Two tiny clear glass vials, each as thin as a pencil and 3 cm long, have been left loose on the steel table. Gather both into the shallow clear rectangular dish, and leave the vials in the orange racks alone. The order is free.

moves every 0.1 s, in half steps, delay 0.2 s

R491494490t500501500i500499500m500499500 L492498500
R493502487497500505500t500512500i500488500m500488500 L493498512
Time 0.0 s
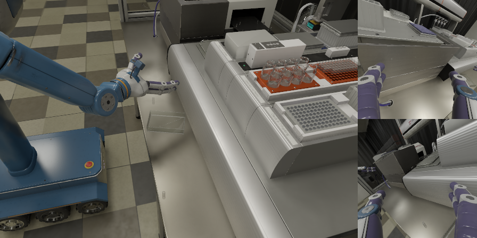C545 R484604409553517583576534445126t500425646i512574647m488574647e404532332 L465583541587536467474475407126t500575645i512426647m488426647e355502565

R489500498496498507500
R486506512489494513500t500510499i500490499m500490499 L495498503
R483514523484492520500t500507499i500490499m500490499
R478522530477490526500t500506500i500489500m500489500
R477528532472490527500t500506500i500488500m500488500
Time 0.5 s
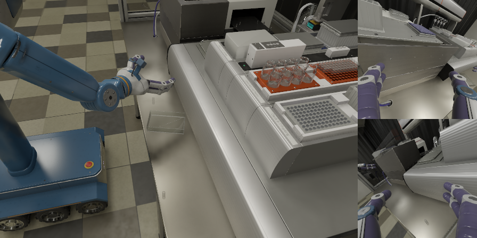C545 R483607412547527584575537445102t500439645i512558647m488558647e407528335 L465583542587536467475475406126t500575645i512426647m488426647e354502566

R476532530470492528500t500506500i500488500m500488500
R475532526467496526500t500507500i500488500m500488500
R478530520466498522500t500508500i500488500m500488500
R479528515466500521500t500509500i500488500m500488500
R481528509465502519500t500509500i500488500m500488500
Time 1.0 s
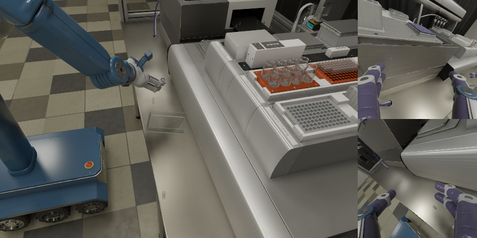C545 R478617421532559574570539440073t500449646i512540647m488540647e415516350 L465583542587536467475475406126t500575646i512426647m488426647e354502566

R481528507465502517500t500509500i500488500m500488500
R482526502466504512500t500510500i500488500m500488500
R485524497463506509500t500512500i500495500m500495500
R488520495465508506500t500512500i500495500m500495500
R488516495466510504500t500512500i500496500m500496500
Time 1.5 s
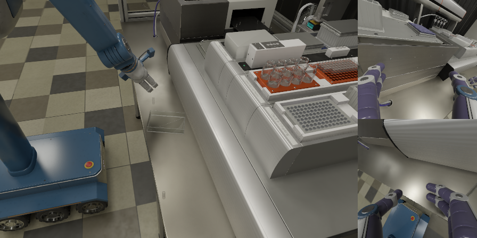C545 R474625423524583551563527427042t500465646i512524647m488524647e421506370 L465583542587536467475475406126t500575645i512426647m488426647e354502566

R488514495467510500500t500501500i500498500m500498500
R491514496466508496500t500508498i500491498m500491498
R491512498467508491500t500506500i500499500m500499500
R491510498469510489500t500510497i500494498m500494498
R491506498472510486500t500502501i500503501m500503501
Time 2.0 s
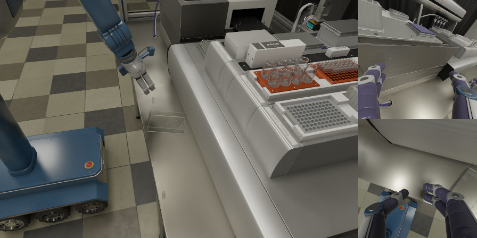C545 R474629420527594522557503418022t500477645i512517646m488517646e421500391 L465583542587536467475475406126t500575645i512426647m488426647e354502566

R489506497474508486500
R486504495478506487500
R486502493483506488500
R488502493487504489500
R488504495492502492500
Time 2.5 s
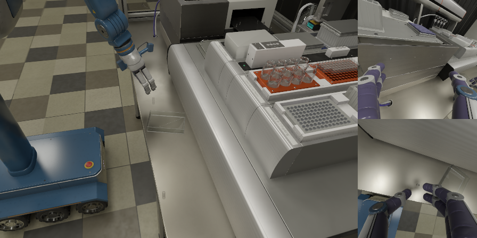C545 R475627418538592499550478416023t500479646i512519647m488519647e418498409 L465583542587536467475475406126t500575645i512426647m488426647e354502566

R487504497
hold
hold
L493498504
hold
hold
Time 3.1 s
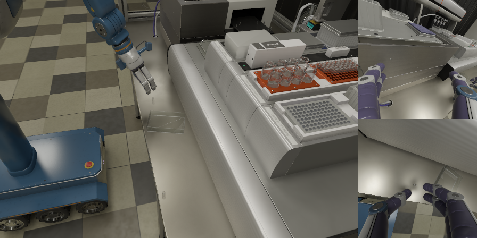C545 R476627418541591495549474417023t500479646i512520647m488520647e417498412 L465583542587536467475475406126t500575645i512426647m488426647e354502566

R485504499
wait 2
R485508499
R489514498
R494522499
R498534500500500498500
R502542501t500502500i500499500m500499500
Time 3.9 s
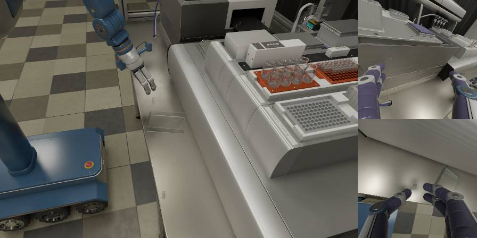C545 R476629418541591495549474417023t500479646i512520647m488520647e419499412 L465583542587536467475475406126t500575645i512426647m488426647e354502566

R502542501501500498500
R502536500501500496500
R500528498i500499500m500499500
R498522499
R496514499
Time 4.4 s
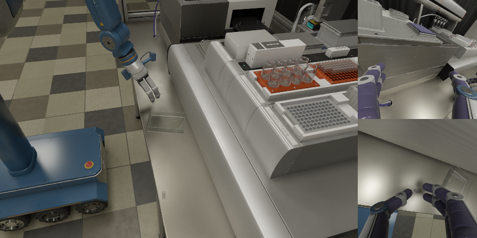C545 R479638419543590496549473417020t500481646i512519647m488519647e424508414 L465583542587536467475475406126t500575645i512426647m488426647e354502566

R494510499
hold
hold
R491500496t500506500i500495500m500495500
hold
Rt500506500i500495500m500495500
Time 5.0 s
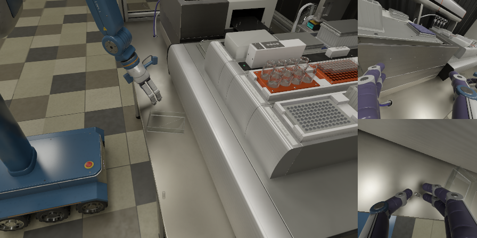C545 R480640419543590496549473417019t500481646i512518647m488518647e426510414 L465583542587536467475475406126t500575645i512426647m488426647e354502566

Rt500506500i500495500m500495500
Rt500506500i500495500m500495500
Rt500506500i500495500m500495500
Rt500501500i500494500m500497500
Ri500495499m500499499
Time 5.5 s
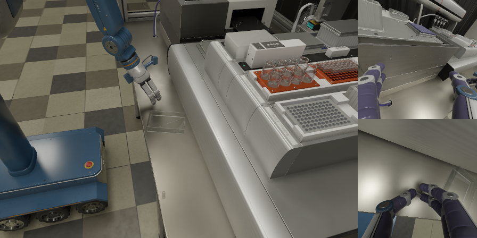C545 R480640419543590496549473417002t500491646i512510647m488511647e426510414 L465583542587536467475475406126t500575645i512426647m488426647e354502566

Rt500503499i500500499m500497499
Rm500498499
hold
R489500498t500502499
R489492498
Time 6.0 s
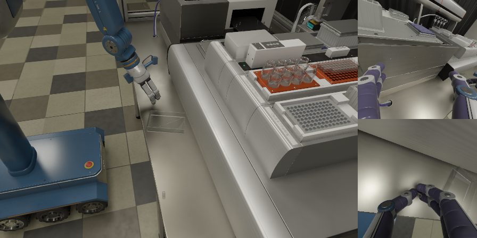C545 R480640419543590496549473417000t500492646i512507646m488511647e426510414 L465583542587536467475475406126t500575645i512426647m488426647e354502566

R487482497
R487468497
R487460497
R487472499
hold
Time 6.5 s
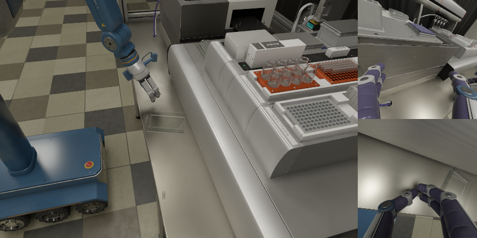C545 R480635419543590496549473417000t500492646i512508646m488511647e422504413 L465583542587536467475475406126t500575645i512426647m488426647e354502566

hold
hold
R487504497
hold
R486502495
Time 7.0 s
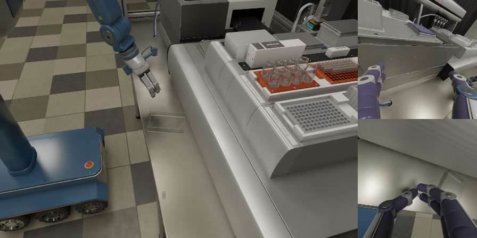C545 R480632419543590496549473417000t500492646i512508646m488511647e421503413 L465583542587536467475475406126t500575645i512426647m488426647e354502566

hold
hold
hold
R491496490
R497490478500500500500
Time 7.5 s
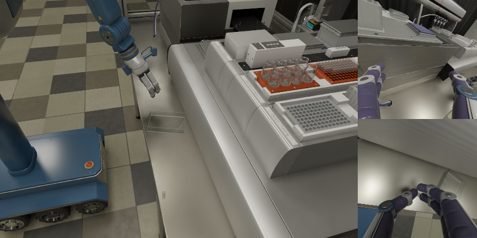C545 R480632418543590496549473417000t500492646i512508646m488511647e421503412 L465583542587536467475475406126t500575645i512426647m488426647e354502566

R506488457
R515490441500498500500
R518494428
R515498424500498500500
R509506428
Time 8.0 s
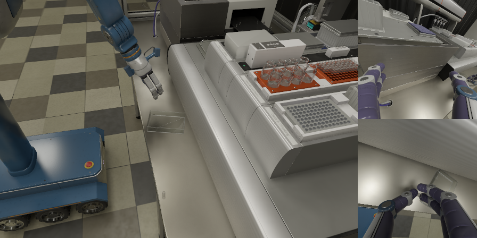C545 R485628409542590497550474417000t500492646i512508646m488511647e423502394 L465583542587536467475475406126t500575645i512426647m488426647e354502566

R505512433
R499518451
R493522473
R491528490
R493532498
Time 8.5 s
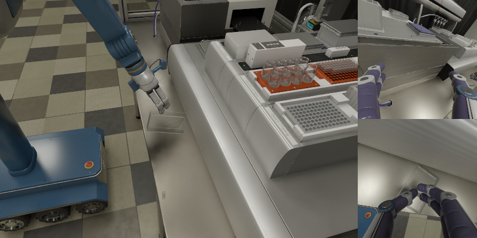C545 R489630394542591498550474418000t500492646i512508646m488511647e423507376 L465583542587536467475475406126t500575645i512426647m488426647e354502566

R492532500
R491530498
R491524498
R489518498
R489512498
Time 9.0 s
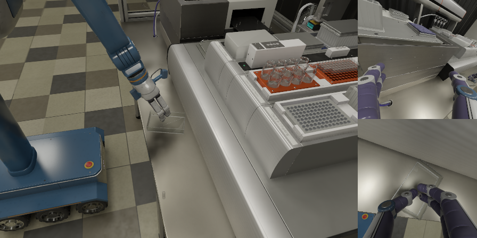C545 R490638393542591497550474418000t500492646i512508646m488511647e427512379 L465583542587536467475475406126t500575646i512426647m488426647e354502566

R489510497t500501499
R489506497500498500500t500501500m500499500
Rt500499500i500501500m500501500
Rt500496500i500504500m500504500
Rt500494500i500506500m500505500
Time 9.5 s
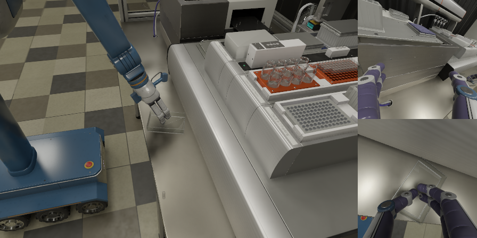C545 R489639394543590498551474418000t500492646i512508646m488511647e427513379 L465583542587536467475475406126t500575645i512426647m488426647e354502566

Rt500489500i500507501m500508500
Rt500492500m500503500
Ri500504500m500501499
Rt500499500i500502500
hold
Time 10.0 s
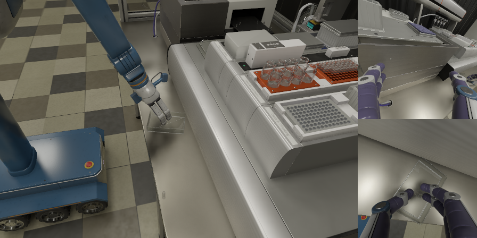C545 R490640394542591498551474418017t500482646i512515647m488518647e428513379 L465583542587536467475475406126t500575645i512426647m488426647e354502566

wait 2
R489496497
R489486497t500498500i500503500m500503500
R488470493500504498500
R488458484500506498500i500503500
R488454458500512500500
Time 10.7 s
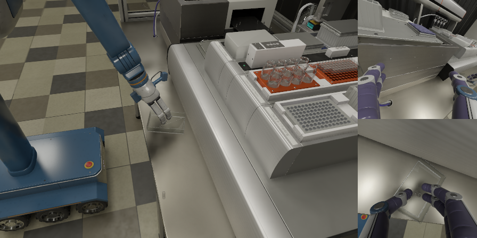C545 R489637393543590498551474418020t500481646i512518646m488518646e426510377 L465583542587536467475475406126t500575645i512426647m488426647e354502566

R489458429500520500500
R491468401498526500500
R491478385498528500500
R491486379498530499500
R491490377498530499500
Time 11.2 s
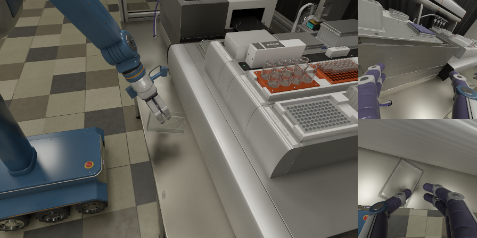C545 R489626378543590492537474411023t500480646i512520647m488520647e414510354 L465583542587536467475475406126t500575645i512426647m488426647e354502566

R489494375496530501500
R489494375496530501500
R489496379496530499500
R488498382496530499500
R486498398496524499500
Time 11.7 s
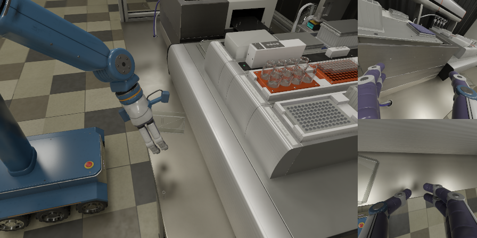C545 R489625348540590481514474404023t500479646i512520647m488520647e400524332 L465583542587536467475475406126t500575646i512426647m488426647e354502566

R486500417498520499500
R486502444498514500500
R486502466498508500500
R486498483
R483494490498502500500
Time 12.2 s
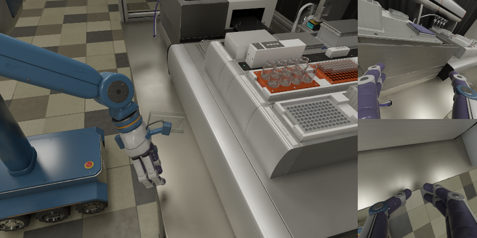C545 R490627328537589474497473404023t500479646i512520647m488520647e397531328 L465583542587536467475475406126t500575645i512426647m488426647e354502566

hold
hold
R487508491
R493522489t500501500
R500534490t500502499i500499500m500499500
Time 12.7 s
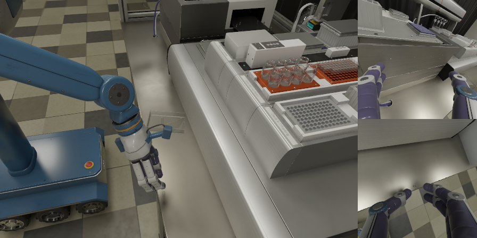C545 R490628328537589473496472404023t500479646i512520647m488520647e398530329 L465583542587536467475475406126t500575645i512426647m488426647e354502566

R502538491t500501500i500499500m500499500
R500534492t500501500
R498526492t500501500
R494514493i500499500m500499500
R490508494
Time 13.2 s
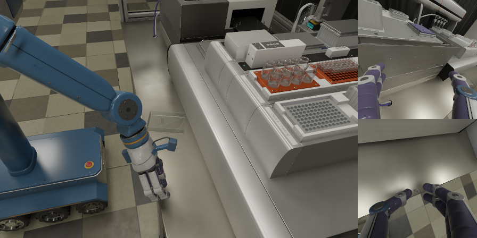C545 R493638326536589473496472404021t500481646i512519647m488519646e410529337 L465583542587536467475475406126t500575645i512426647m488426647e354502566

R487500497500500502500m500499500
hold
hold
Rt500505500i500495500m500495500
hold
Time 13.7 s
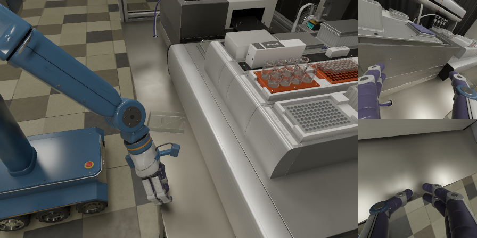C545 R494640326536589473497472404019t500481645i512518646m488518646e411529339 L465583542587536467475475406126t500575645i512426647m488426647e354502566

Rt500505500i500495500m500495500
Rt500505500i500495500m500495500
Rt500505500i500495500m500495500
Rt500505500i500495500m500495500
Rt500505500i500495500m500495500
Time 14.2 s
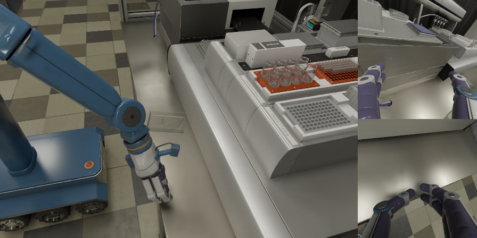C545 R494640326536589473497472404006t500488645i512512647m488512647e411529339 L465583542587536467475475406126t500575645i512426647m488426647e354502566

Rt500499500i500495500m500500499
Rt500501499i500500499m500498499
hold
Rt500503499i500501500
hold
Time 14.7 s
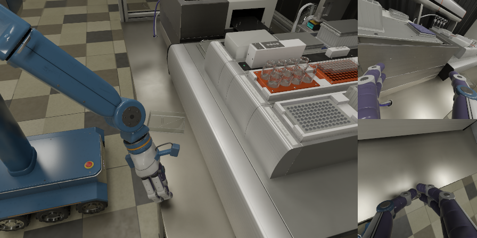C545 R494640326536589473497472404001t500491646i512507646m488510647e411529339 L465583542587536467475475406126t500575645i512426647m488426647e354502566

hold
R485486497
R485476497t500501500
R485460497
R485452495
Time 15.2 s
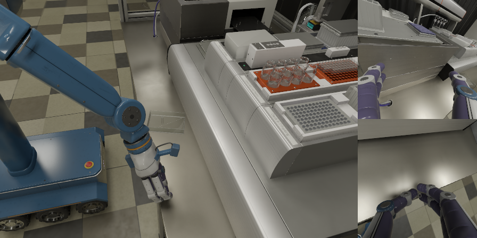C545 R494639326536589473497472404000t500491645i512507646m488510647e410529338 L465583542587536467475475406126t500575645i512426647m488426647e354502566

R485464495
hold
hold
hold
R487492505500498500500
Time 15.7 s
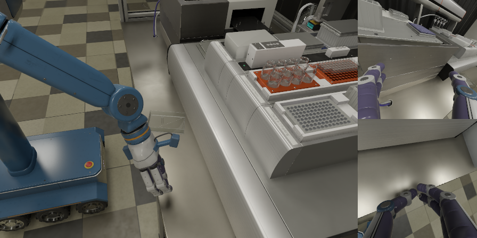C545 R494632326536589473497473404001t500491646i512507646m488510647e406528335 L465583542587536467475475406126t500575645i512426647m488426647e354502566

R488486519500494500500
R492482543498488500500
R495482567498482500500
R499486589500478500500
R499490599500474502500
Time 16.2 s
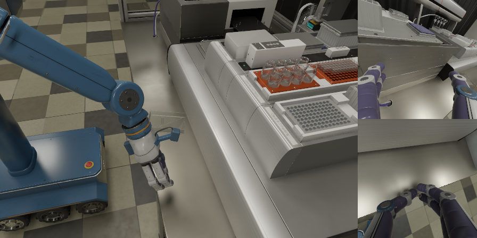C545 R495630333538589475503472404001t500491646i512507646m488510647e407524338 L465583542587536467475475406126t500575645i512426647m488426647e354502566

R497492606500472502500
R495494606500474500500
R492498611500472500500
R489500610502472501500
R488504606502474501500
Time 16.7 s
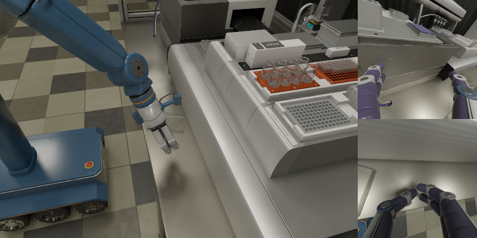C545 R497628361543589484525471408001t500491646i512507646m488510647e417514354 L465583542587536467475475406126t500575645i512426647m488426647e354502566

R487506602500474500500
R483510591500476500500
R482512572502480500500
R482516543502488500500
R484520520502492500500
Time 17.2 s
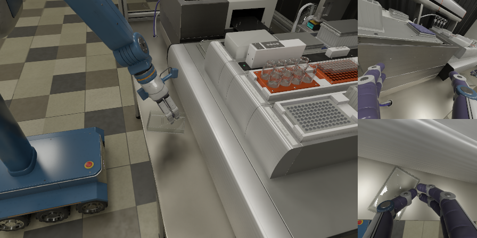C545 R497629388545589494546471416001t500491646i512507646m488510647e424509375 L465583542587536467475475406126t500575646i512426647m488426647e354502566

R487526507
R490532500
R489534498
R487532499
R487524497
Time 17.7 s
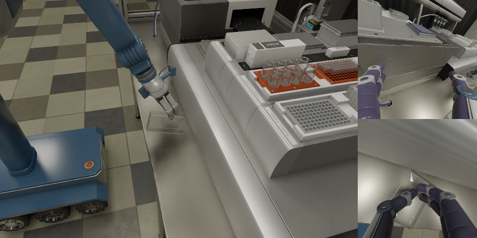C545 R497635393545589497550472418001t500491646i512507646m488510647e427512380 L465583542587536467475475406126t500575645i512426647m488426647e354502566

R487518497
R487514497
R487510497
R487508497498500500500t500501500m500499500
Rt500499500i500501500m500501500
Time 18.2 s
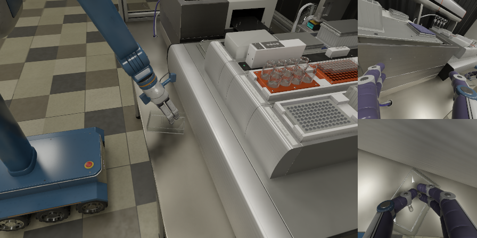C545 R497639393545589497550472418000t500491646i512507646m488510647e429515381 L465583542587536467475475406126t500575645i512426647m488426647e354502566

Rt500496500i500504500m500503500
Rt500494500i500506500m500506500
Rt500491500i500508500m500507500
Rt500494500m500504500
Ri500504500
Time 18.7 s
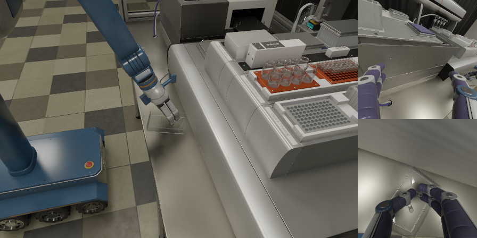C545 R497640393545589497550472418009t500487646i512511646m488514647e429515381 L465583542587536467475475406126t500575645i512426647m488426647e354502566

hold
R487504497
hold
hold
R485496497
R483484498
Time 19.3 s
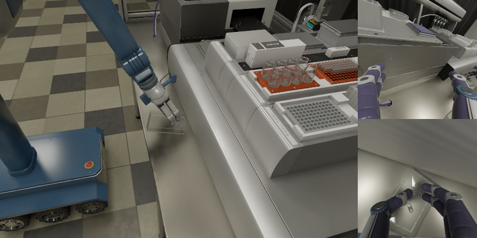C545 R497640393545589497550472418017t500482646i512516646m488517647e429515381 L465583542587536467475475406126t500575645i512426647m488426647e354502566

R481466496
R474448496t500495499i500506500m500505499
R464430496t500487499i500513500m500513499
R452420497t500488500m500512500
R438420498
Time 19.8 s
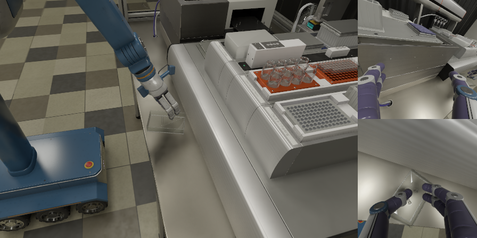C545 R495628393545589497550472418027t500477645i512522646m488522646e423507376 L465583542587536467475475406126t500575645i512426647m488426647e354502566

R425430497500502500500
R421442496
R425454495
R443470495
R460484495
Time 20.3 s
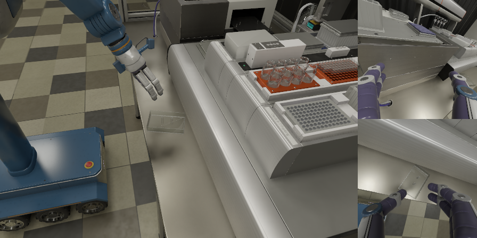C545 R479610393546589497550472418043t500469646i512529646m488529647e406495361 L465583542587536467475475406126t500575645i512426647m488426647e354502566

R476494495
hold
R492502494498500500500
hold
hold
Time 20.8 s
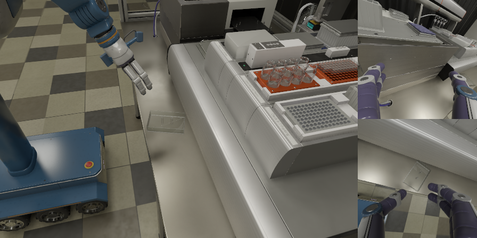C545 R474607394546589497550471418043t500469646i512529646m488529647e403494359 L465583542587536467475475406126t500575645i512426647m488426647e354502566

hold
hold
R494500493
hold
hold
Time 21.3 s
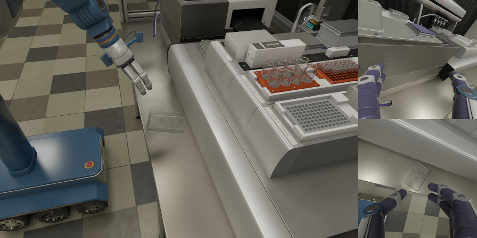C545 R474608394546589497550471418043t500469646i512529646m488529647e403494359 L465583542587536467475475406126t500575645i512426647m488426647e354502566

hold
hold
hold
hold
hold
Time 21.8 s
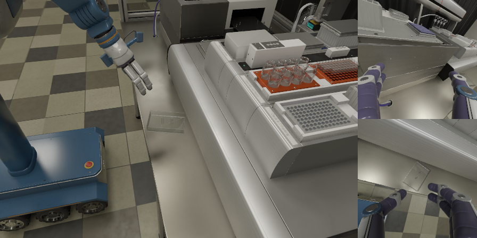C545 R474608394546589497550471418043t500469646i512529646m488529647e403494359 L465583542587536467475475406126t500575645i512426647m488426647e354502566

done
